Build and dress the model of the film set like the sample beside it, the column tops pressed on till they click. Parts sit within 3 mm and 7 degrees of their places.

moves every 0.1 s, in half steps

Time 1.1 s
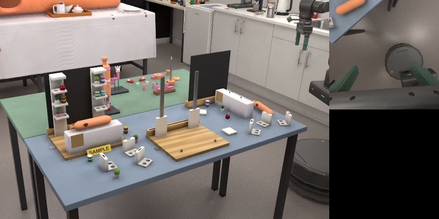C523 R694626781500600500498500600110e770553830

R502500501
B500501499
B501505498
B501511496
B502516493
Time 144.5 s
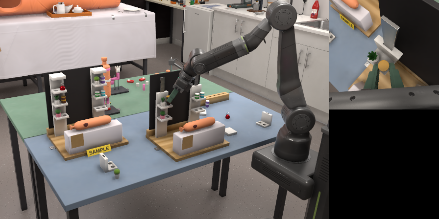C523 R508659646451586511520500598020e611556617

R502506501498500499500
R502504501
R502504501
R502504501
R503506499
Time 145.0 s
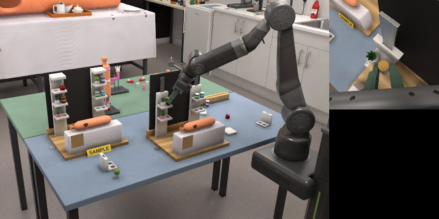C523 R508660646451587510521500598020e609557618

R503506499
R502502501
hold
hold
R502500501500500500510
R502500501500500500506
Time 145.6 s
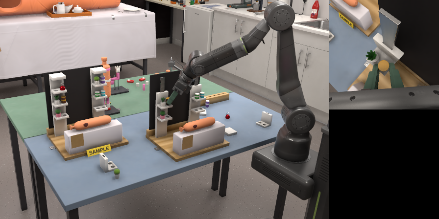C523 R508661646451587510521500598021e609557618

hold
hold
hold
hold
R507490499
R518474496
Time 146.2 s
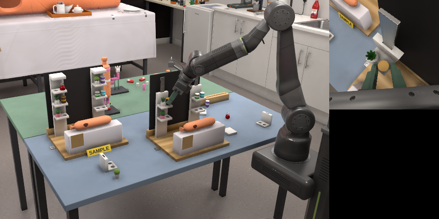C523 R508660646451587510521500598026e610557618

R533464493
R551462489499496497500
R572474489498492495500
R596496495499486493500
R609512509499482490500
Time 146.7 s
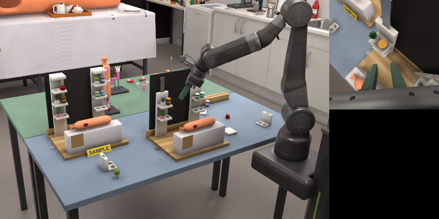C523 R524654644453588507515500599026e626553616

R612520520498482487500
R607526528499482486540
R606528535500480487540
R605530541500480487540
R604532543500480487540
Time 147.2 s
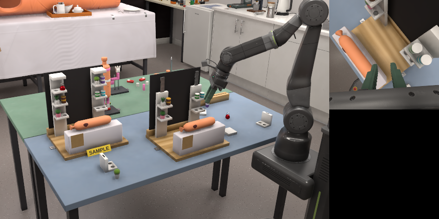C523 R553661651463593499497500600026e640551616

R601534545500480487540
R600534550502480488531
R600534551503480486500
R599534553503480486500
R598536555503480486500
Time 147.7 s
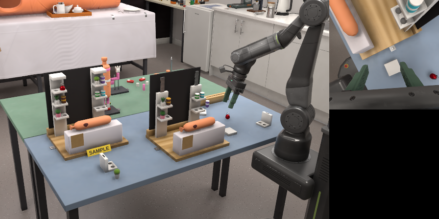C523 R579670664474596494478500598072e641551616

R598536558503480486500
R596536558505480487500
R596536558505480487500
R596538558505480487500
R597538561507480488500
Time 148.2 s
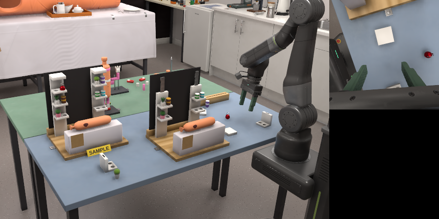C523 R602678678484599493462500593072e636552625

R596536563508480486500
R594536562508480486500
R591536563507480488500
R589536562508480489500
R578532553507484490500
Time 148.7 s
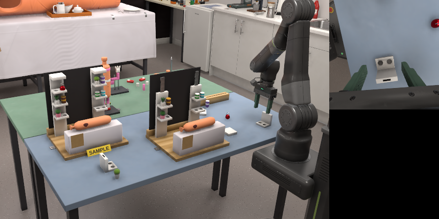C523 R629689695496600497444500583072e634555642

R556522539505488491500
R534512525504492493500
R515506510
hold
R500500500
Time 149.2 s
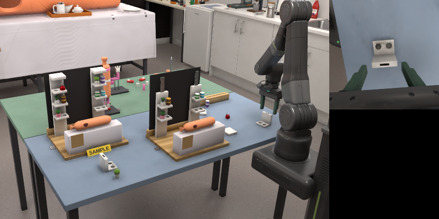C523 R638692701500600500439500579072e634557649

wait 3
R498500499
hold
hold
R499498497
hold
R499502497
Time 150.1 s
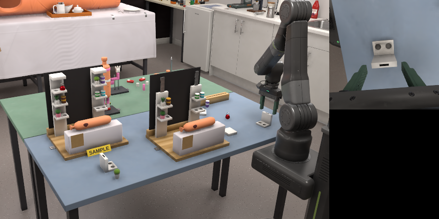C523 R637692701500600500439500579072e634557649

R498514499
R498528499
R499540497
R499546497
R500542500
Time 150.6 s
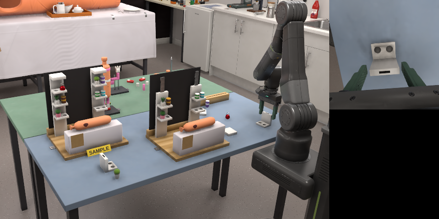C523 R637700701500600500439500579072e632560657

R500534500
R501518498
hold
hold
R499500497500500500479
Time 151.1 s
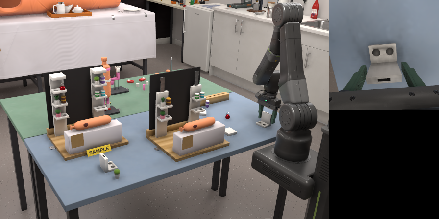C523 R637705701500600500439500579072e630563662

hold
hold
hold
hold
hold
R500482500502500501492
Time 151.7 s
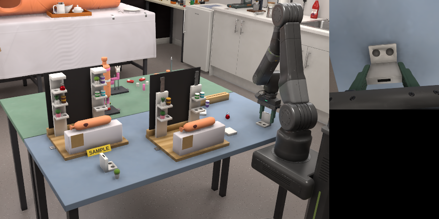C523 R637705701500600500439500579057e630563662

R498462499
R489446492500494500500
R474438486500486500500
R452432476500476500500
R436432468500468500500
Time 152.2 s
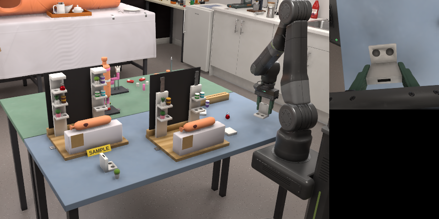C523 R631691698500600500432500573057e632556645

R426432465500464500500
R426432465499464502500
R425432466499462502500
R423434465497462501500
R423434465497462501500
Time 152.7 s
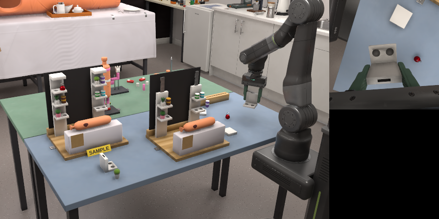C523 R609671688501600500410500543057e636552625

R422432467499464502500
R421432469499464502500
R420434471500462500500
R419436472500462500500
R419434472499462502500
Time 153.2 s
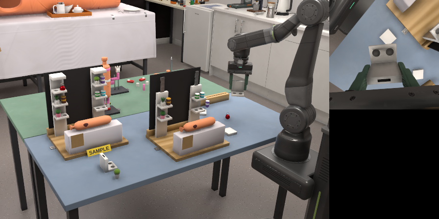C523 R588653679501600501400500509057e641551617

R418434474499464502500
R417436478499464502500
R416438479498462499500
R416436482498462499500
R415438486499464502500
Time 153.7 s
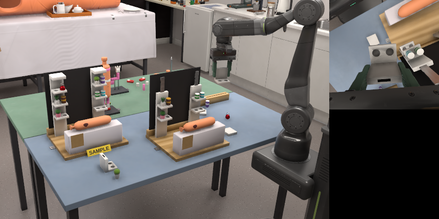C523 R568638674501600500402501478057e637552618

R413440489499464502500
R411444497500466500500
R411450504500468500500
R424464514499474502500
R443480517499482502500
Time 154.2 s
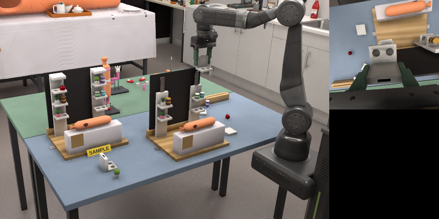C523 R543624674500600500414500449057e622554624

R466502513499490502500
R486518506
R499516502502498501500
hold
R503498499
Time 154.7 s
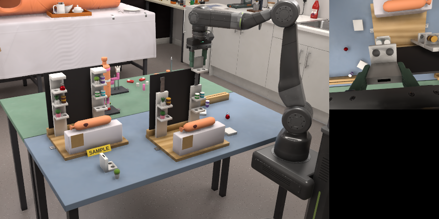C523 R540626676500600501416500445057e617555626

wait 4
R504498500
hold
hold
hold
R503500499
R504504502
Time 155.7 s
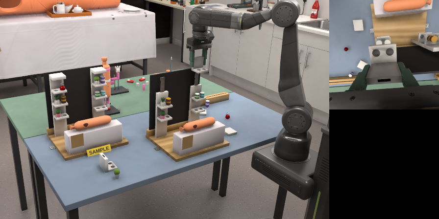C523 R540626676500600501416500446057e617555626

R504506502
R502508501
R501506498
R503506499
R503506499
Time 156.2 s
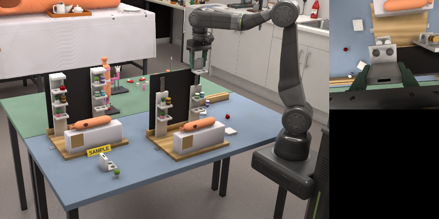C523 R540628676500600501416500446057e617555626

R502506501
R502504501
R503502499
hold
hold
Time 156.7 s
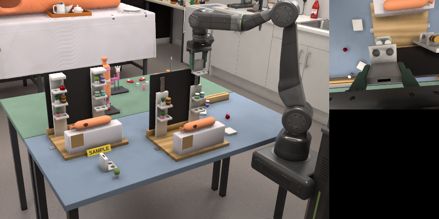C523 R540629676500600501416500446057e617555626

hold
R503516499
R503538499
R502558501
R502568501
R503556499
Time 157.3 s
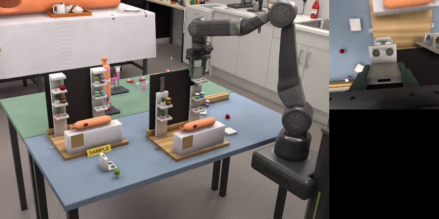C523 R540641676500600500416500446057e614556627

R503532499
R503512499
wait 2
R503500499500500500510
R503500499500500500509
hold
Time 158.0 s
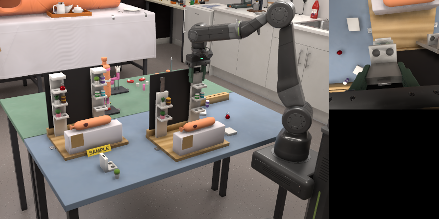C523 R540645676500600501416500446057e613556627

hold
hold
hold
R502494501
R502480501
R503460499
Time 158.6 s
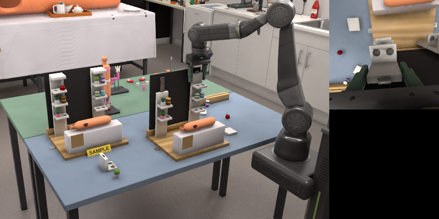C523 R540644676500600501416500446066e614556627

R501440498
R500430496500502500500
R491438484498508499500
R479456468498518499500
R461486445496530500500
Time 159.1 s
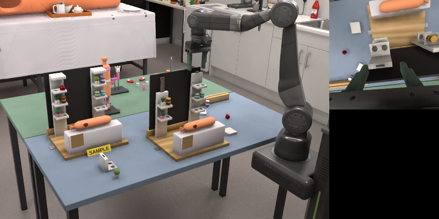C523 R538629673500600500413500451066e616555625

R450514425494540499500
R441534416495544497500
R439540415496546500500
R441544416495546502500
R444546418493546501472
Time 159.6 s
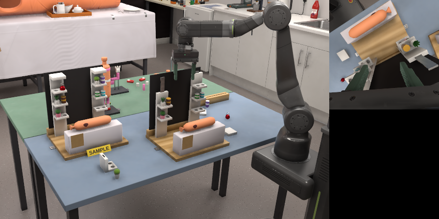C523 R524636653501600496401500485066e607558622

R444550418493544501500
R442550419495544502500
R442550419495544502500
R443550419494544503500
R445552420494544503500
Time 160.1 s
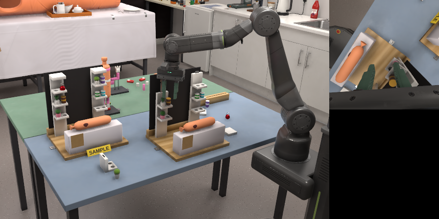C523 R507651629497600491405500530038e595563616

R444552422494544503500
R442554421495544504500
R442554421495544504500
R444554422495542504500
R443554424495542504500
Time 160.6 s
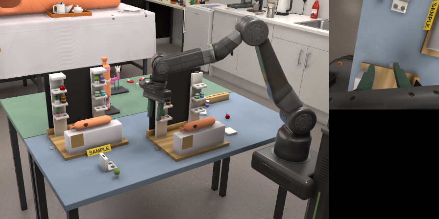C523 R491666607490599489424499565038e582571608

R443554424497544505500
R443554424497544505500
R443554424496542507500
R443554424496542507500
R445556425497542505500
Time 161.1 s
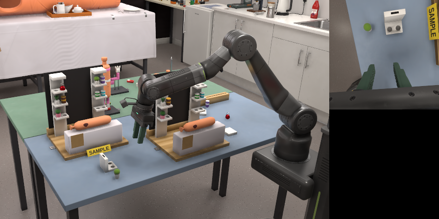C523 R475681587482598492456499590038e569583596

R444556427497542505500
R445554429499542506500
R450550432499540506500
R460538447499530506500
R473526465498520504500
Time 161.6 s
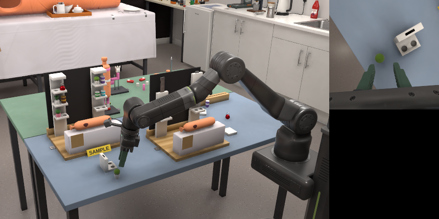C523 R461695568476597499490499599038e559600583

R488510484499512502500
hold
hold
hold
hold
hold
